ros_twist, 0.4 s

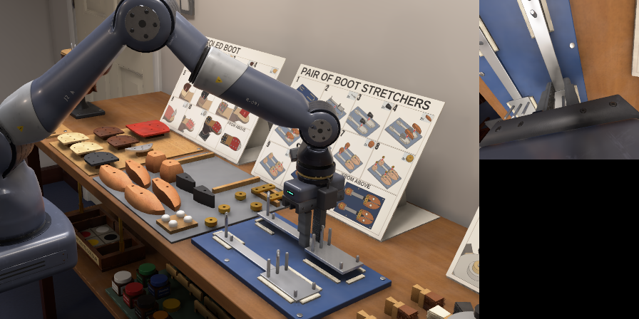R 490 -388 36, 0 0 -100, 100 -5 0, 21. Base. Camera -248 -1079 577, 59 72 -36, 78 -63 2

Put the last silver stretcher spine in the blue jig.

twist: {linear: {x: -0.004, y: -0.010, z: -0.005}, angular: {x: 0.00, y: 0.00, z: 0.00}}
gripper: {position: 0.000}
cmd_vel: {linear: {x: 0.000, y: 0.000}, angular: {z: 0.000}}
